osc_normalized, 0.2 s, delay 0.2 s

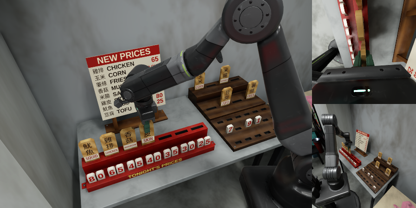R 277 483 127, -1 0 -100, 93 36 -1, 11. Base. Camera -294 399 685, 79 5 -61, 3 -100 -5

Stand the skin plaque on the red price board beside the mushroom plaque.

[-0.002, -0.002, -0.004, 0.001, -0.003, 0.000, 0.49, 0.000, 0.000, 0.000]
